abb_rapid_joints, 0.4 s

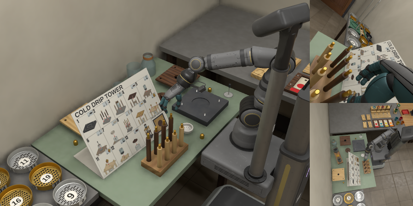R joints -27 -23 -3 131 31 43 -52, 325 200 206, 2 4 -100, 52 85 5, 34, tips 13 16 105, 21 62 106, 6 63 105. Torso joints 436. Base. Camera -386 1197 1237, 48 -61 -63, -79 -62 -1
MoveAbsJ [-27.0,-22.9,-2.9,130.6,30.9,42.5,-52.0], vmax, fine, tool0;
g_MoveTo 33.7;
Set_thumb [13.0,16.1,104.8];
Set_index [20.5,62.1,105.6];
Set_middle [5.6,62.7,105.0];
Set_torso [435.6];
Set_base [0.0,0.0,0.0];

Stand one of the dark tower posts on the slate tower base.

MoveAbsJ [-27.6,-22.6,-3.5,132.1,32.1,40.9,-53.6], vmax, fine, tool0;
g_MoveTo 33.5;
Set_thumb [13.1,15.9,104.8];
Set_index [20.5,62.2,105.6];
Set_middle [5.6,62.8,105.0];
